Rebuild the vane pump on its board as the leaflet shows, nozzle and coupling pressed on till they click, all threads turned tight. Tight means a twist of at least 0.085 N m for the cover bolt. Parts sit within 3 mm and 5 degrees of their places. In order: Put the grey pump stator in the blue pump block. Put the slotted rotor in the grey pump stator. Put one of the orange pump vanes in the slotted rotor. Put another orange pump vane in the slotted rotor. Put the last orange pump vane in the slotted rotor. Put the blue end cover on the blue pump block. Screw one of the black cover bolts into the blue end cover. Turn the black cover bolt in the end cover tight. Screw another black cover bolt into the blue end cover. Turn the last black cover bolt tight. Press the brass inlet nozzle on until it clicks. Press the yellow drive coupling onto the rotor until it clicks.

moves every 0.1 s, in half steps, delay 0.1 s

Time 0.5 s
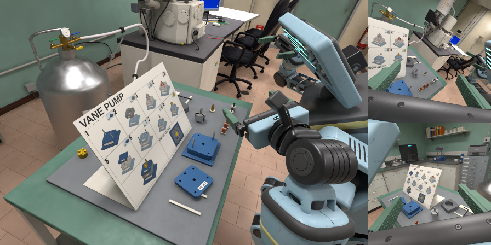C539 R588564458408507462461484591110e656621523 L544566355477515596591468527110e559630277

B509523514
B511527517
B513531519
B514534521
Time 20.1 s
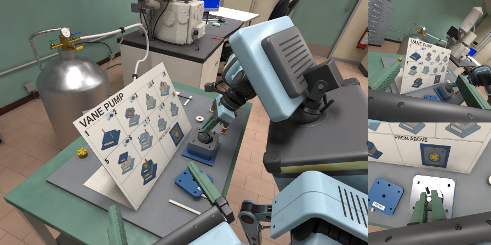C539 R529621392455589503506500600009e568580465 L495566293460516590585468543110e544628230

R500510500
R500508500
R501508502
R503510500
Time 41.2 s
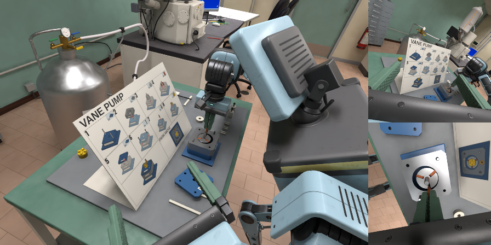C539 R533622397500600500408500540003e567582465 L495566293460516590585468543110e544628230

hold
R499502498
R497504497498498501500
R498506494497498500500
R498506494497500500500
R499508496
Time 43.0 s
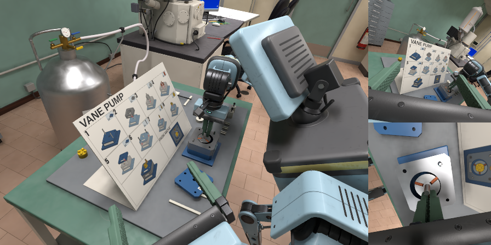C539 R532629396500600498408501540003e566586465 L495566293460516590585468543110e544628230

hold
R500500500500500500513
hold
hold
hold
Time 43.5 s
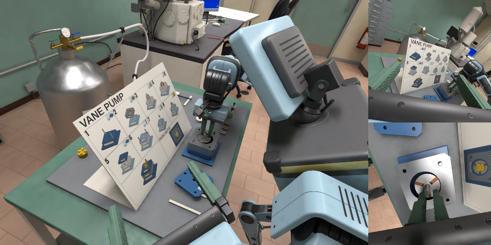C539 R532629396500600498408501540016e566586465 L495566293460516590585468543110e544628230

R500494500
R500468500
R498446494498502501500
R494454468491506505500
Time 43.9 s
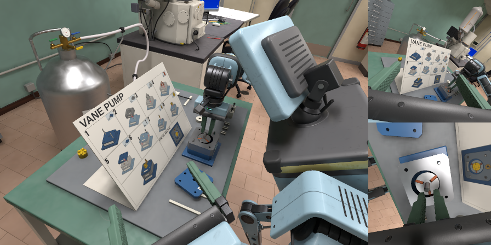C539 R532625396500600498408500540016e566585465 L495566293460516590585468543110e544628230

R486476438482510510500
R481496421477512513500e483500475
R480506417472514514540
R480518419472514514540
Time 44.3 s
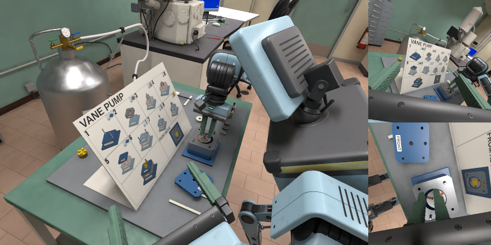C539 R529620382491598485412499547019e564582460 L495566293460516590585468543110e544628230

R480530422474514515540
R481538426474514515540
R482544431474514515540
R483546438475514514535
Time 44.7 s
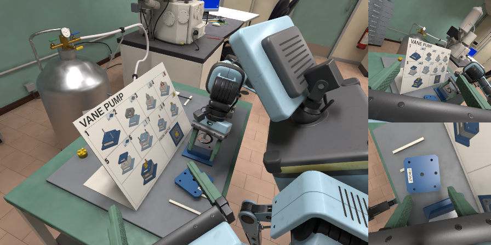C539 R524627365478592467417500556077e560588456 L495566293460516590585468543110e544628230

R488544447477512513500
R490534461482510510500
R493526474488506508500
R497514487493502504500
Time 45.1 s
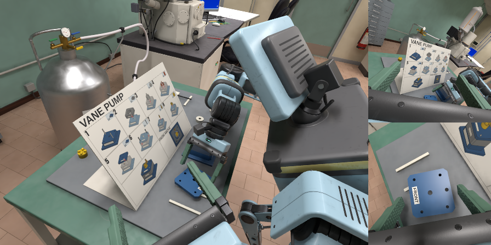C539 R521636355467584456422502563105e557596454 L495566293460516590585468543110e544628230

hold
hold
hold
R495516497501502502500
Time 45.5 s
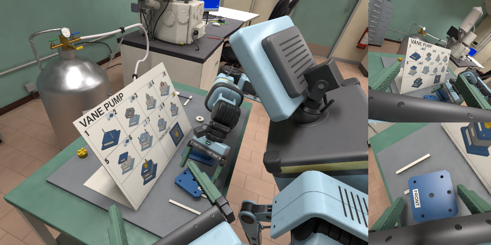C539 R521637354466582455423503563105e556598454 L495566293460516590585468543110e544628230

R491532492501504502500e495506491
R492528494
R496516498
hold
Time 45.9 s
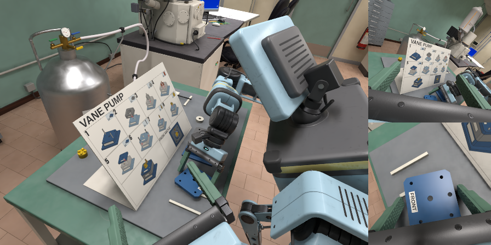C539 R520642353465582456424502565105e556599452 L495566293460515590585468543110e544628230

hold
R501500502500500500460
R501500502500500500460
R500500500500500500460
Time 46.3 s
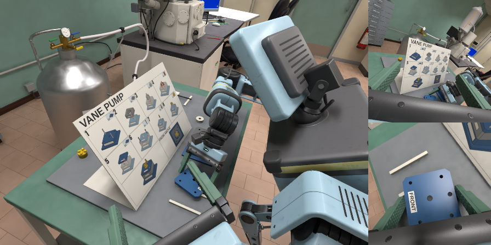C539 R520642353465582456424502564096e556600452 L495566293460515590585468543110e544628230

R500500500500500500490
R500498500500500500490
R500492500500500500490
R501478502
R502444511500494500500
R504416526503488500500
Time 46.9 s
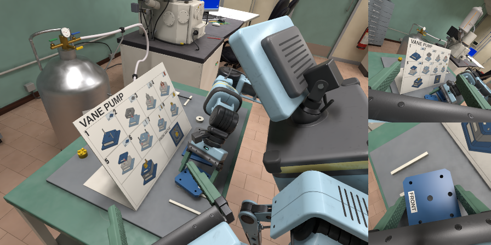C539 R520640353465583456423502564096e556599452 L495567293460516590585468543110e544628230

R508408549504486499500
R513414569503486500500
R513430587503486500500
R515446596504486499500
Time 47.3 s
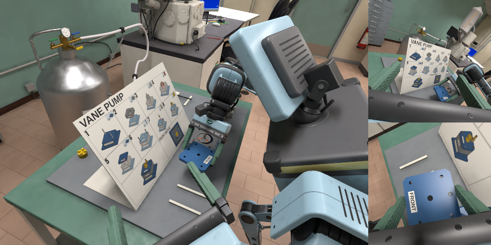C539 R522622365471584455417501556096e561592460 L495566293460515590585468543110e544628230

R515464602504486499500
R516480606503484500500e557512567
R515494604503486500500e558520563
R514504594504488499500e555518553
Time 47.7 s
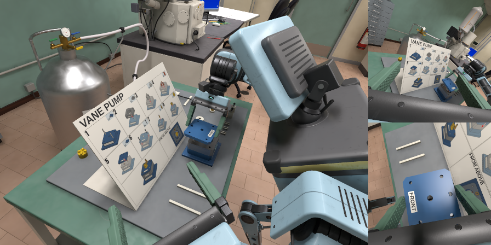C539 R525616388477586454411500546096e572592474 L495567293460515590585468543110e544628230

R511508570503490497500e543516540
R508506546502494499500e530510525
R503502524
R501496507
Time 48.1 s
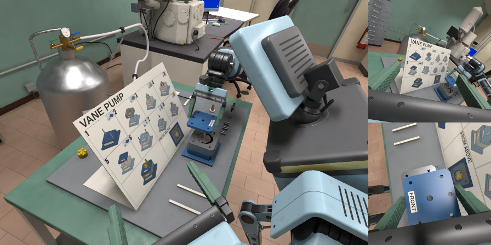C539 R528617401480587455409500540096e581596483 L495566293460515590585468543110e544628230

R501498502500498500500
hold
R500496500
R502498496
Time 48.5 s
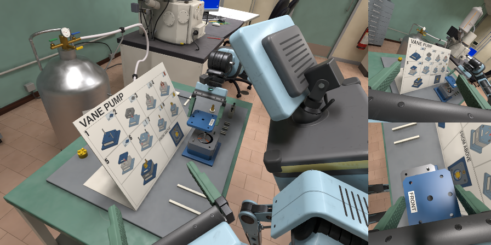C539 R528618402481587455408500540096e582596484 L495566293460516590585468543110e544628230

R505500482
R508502466498500501500
R507502459
R508504461500498500500
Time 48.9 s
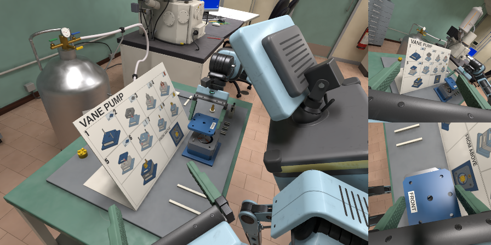C539 R528618397480587455408500540096e580596482 L495566293460516590585468543110e544628230

R508504469
R505504482
R503506492498500501500
R502506499
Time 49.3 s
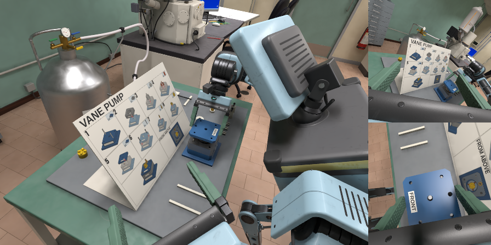C539 R530620391481587455408500539096e576596479 L495566293460516590585468543110e544628230

R501506502
R501506502
R500508500
R500510500
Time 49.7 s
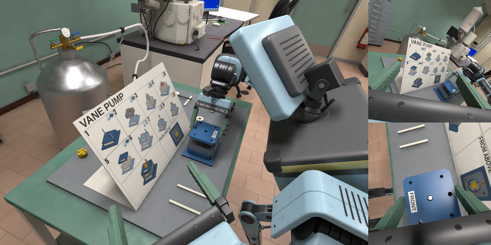C539 R530623391481587454408500539096e577597480 L495566293460516590585468543110e544628230

R500510500
R501510502
R501510502
R500510503
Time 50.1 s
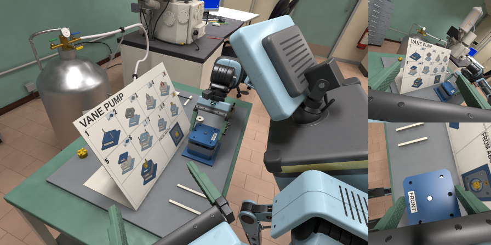C539 R530625391481587454408500539096e577599480 L495566293460516590585468543110e544628230

R498508501
R498506501
R501502502
hold
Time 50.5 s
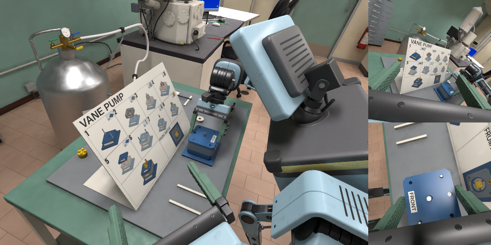C539 R530628390480587454408500539096e577601480 L495566293460515590585468543110e544628230

hold
R498498501
R501496502
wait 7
R501496502500500500512
R500500500
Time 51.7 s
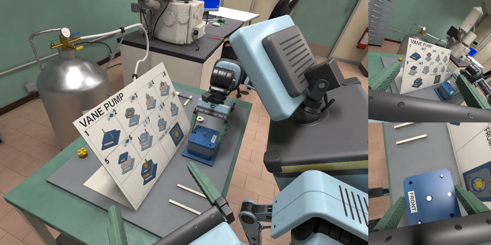C539 R530628391480587454408500539096e577601480 L495566293460515590585468543110e544628230

hold
R500486500
R500458500
R513456518506488500500
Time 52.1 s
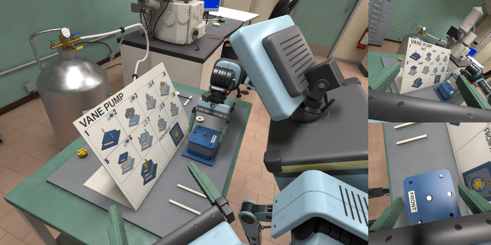C539 R530626391480587454408500539108e577600480 L495566293460516590585468543110e544628230

R534474548513470502460
R548494573520458504460
R558504585524452506460
R561508588524448506460e556498536
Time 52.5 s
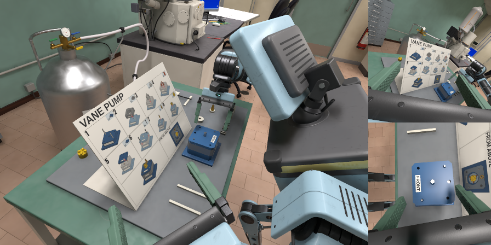C539 R536620400487590459402495520091e581597483 L495566293460515590585468543110e544628230

R561510590525446504460
R559514592525446504462
R559518592524448503500
R559516592525448504500
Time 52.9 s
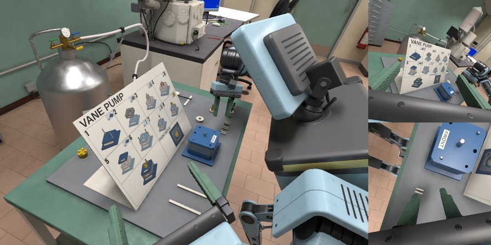C539 R549622419497596473403491480033e594598491 L495566293460515590585468543110e544628230

R558518590525446504500
R554520586524450503500e575498525
R547520578522454504500e581492522
R539516562517464504500e564498513
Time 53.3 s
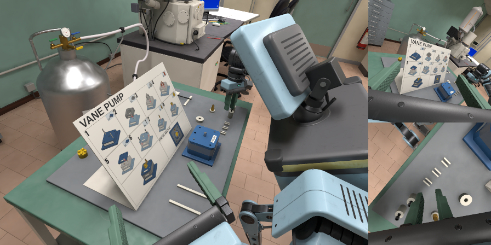C539 R562626439501599490418495443024e609600497 L495567293460516590585468543110e544628230

R527514543513474502500e543504507
R514512525508484501500e525504504
hold
hold
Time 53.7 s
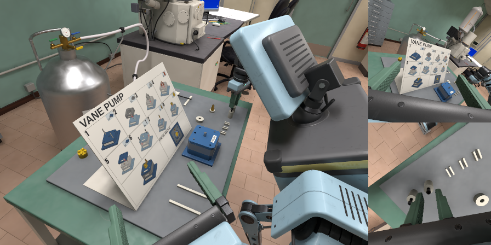C539 R568629449500600499432499426024e620600499 L495566293460515590585468543110e544628230

R500502500
R500514500
R500526500
R500524500
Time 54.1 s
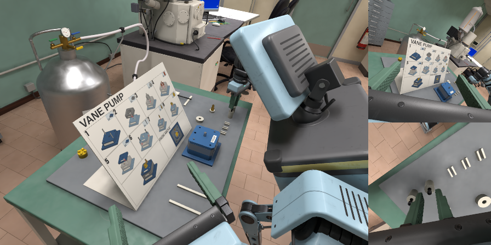C539 R568631449500600500433500426024e621600499 L495566293460516590585468543110e544628230

R500514500
hold
R500502500500500500476
hold
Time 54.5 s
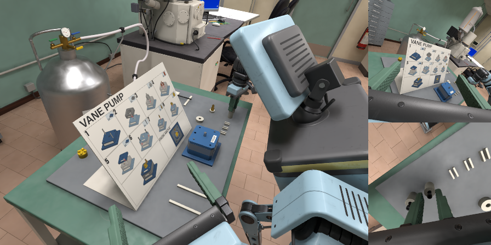C539 R568634449500600500433500426024e622602500 L495566293460516590585468543110e544628230

hold
hold
R500496500
R500478500
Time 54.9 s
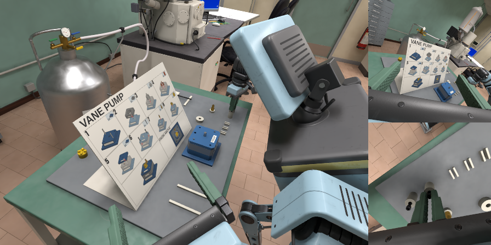C539 R568634449500600500433500426008e622602500 L495566293460516590585468543110e544628230

R500460500
R500452500
R497452497500498500500e489470496 Le502500499
R483456480500480500500e469458490
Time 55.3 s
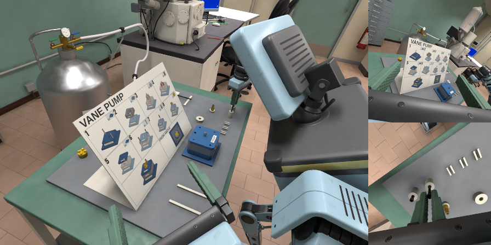C539 R568625449500600500433500426008e620599499 L495566293460515590585468543110e544628230

R466460461500462500500e450446483
R448468444500448500500e431442473
R438474432500442500500e414454466
R434480428500438500500e408458456
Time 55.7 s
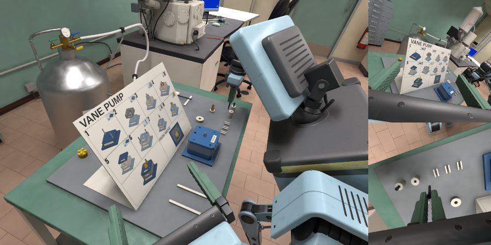C539 R560617440500600500459500409008e610588496 L495566293460516590585468543110e544628230

R432486426500438500500e411464450
R432490426500438500500e413476446
R431490425498438501500e416482441
R431492425498438501500e428472436
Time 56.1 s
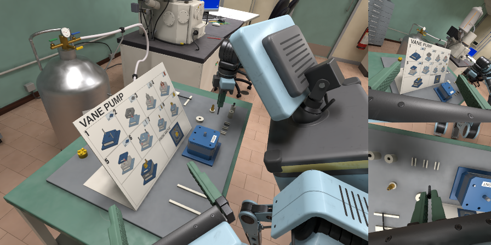C539 R545614423501600500505500400008e589581485 L495566293460516590585468543110e544628230

R434494428501440502500e433476433
R439496434500444503500e437494438
R446500441498450501500e446504444
R459502456498462501500
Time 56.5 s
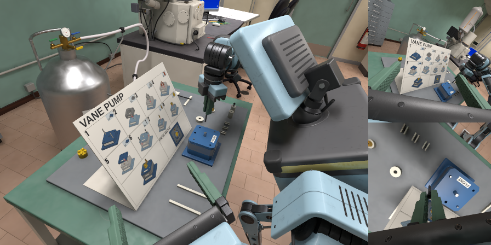C539 R530613408500600500547500412008e574577471 L495566293460515590585468543110e544628230

R472504471500476500500
R487502485500488500500
hold
hold
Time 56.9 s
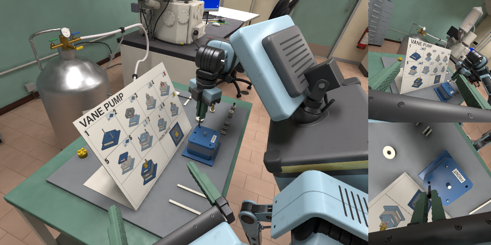C539 R525614402501600500561500421008e567578463 L495566293460516590585468543110e544628230

hold
R501502502
R505504503
R507504505
R507504505
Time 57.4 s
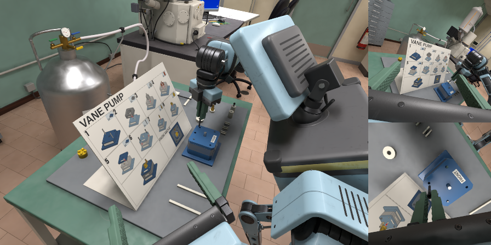C539 R526614403500600500561500421008e568578464 L495566293460515590585468543110e544628230

R504506505
R503510503
R500510500
R500510500
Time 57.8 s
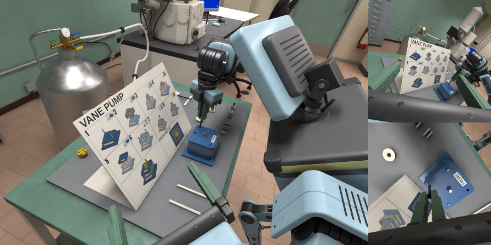C539 R527615404500600500561500421008e568579465 L495566293460515590585468543110e544628230

R500510500
R500510500
R500510500
R500512500
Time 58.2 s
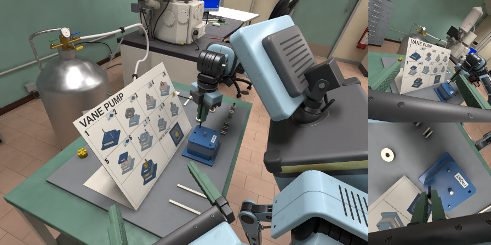C539 R527618404500600500561500421008e568580465 L495566293460515590585468543110e544628230

R500512500
R500510500
R500508500
R500510500
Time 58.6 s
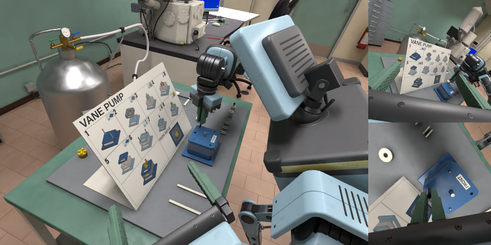C539 R527620404500600500561500421008e568582466 L495566293460516590585468543110e544628230

R500510500
R500510500
R500510500
R500512500
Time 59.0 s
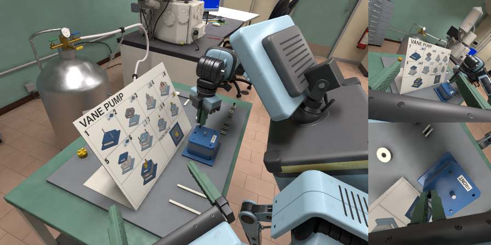C539 R527622403500600500561500421008e568583466 L495566293460516590585468543110e544628230

R500512500
R500510500
R500510500
R500510500
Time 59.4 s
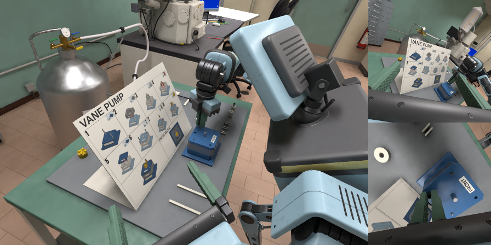C539 R527625403500600500561500421008e567584467 L495566293460516590585468543110e544628230

R500508500
hold
hold
R500502500499548498500e506484500
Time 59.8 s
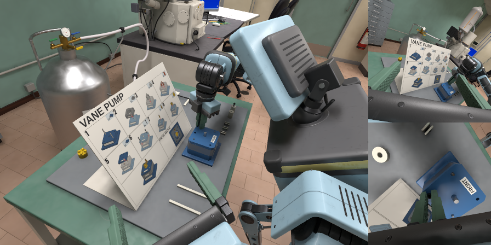C539 R527626403500600500561500421008e567585467 L495566293460515590585468543110e544628230

R500502500499596498500
R500502500500612500500
R500502500500612500500
R500502500500614500500e511474501
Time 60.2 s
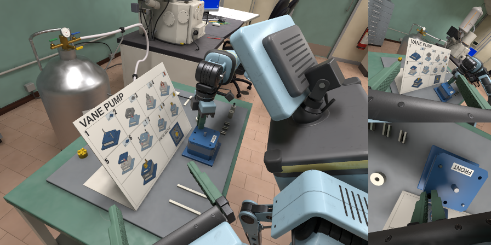C539 R527626403500600500508500400008e569582467 L496566293460515590585468543110e544628230

R500502500500614500500
R500502500500614500500
R500502500500612500500e510474496
R500502500500612500500
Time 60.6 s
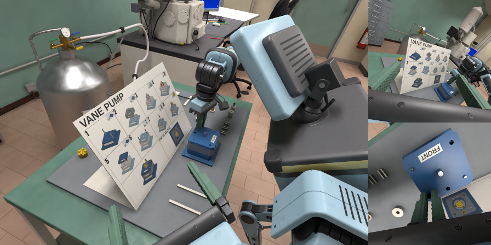C539 R527626403500600500430500429008e570577467 L495566293460515590585468543110e544628230

R500502500500614500500
R500502500500614500500e512472495
R500502500500614500500
R500502500500614500500
